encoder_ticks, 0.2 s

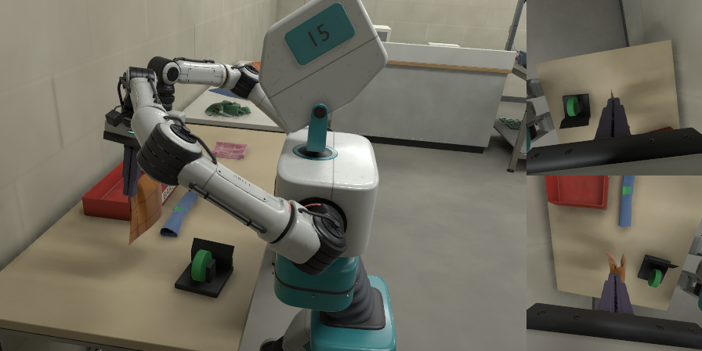R joints 122 23 -95 84 115 -91 -26, 488 -64 282, 13 12 -98, -99 5 -13, 2. L joints 124 13 -99 76 114 -97 -32, 493 54 282, 14 6 -99, 99 -5 14, 2. Torso joints 293. Base. Camera 65 945 770, 11 -90 -42, -99 -15 5
3434,2313,968,3000,3355,1011,1749,2,3463,2197,921,2913,3342,947,1690,2,293,0,0,2048

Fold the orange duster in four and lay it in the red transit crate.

3436,2316,975,3002,3352,1005,1725,0,3471,2195,922,2918,3349,939,1726,0,293,0,0,2048
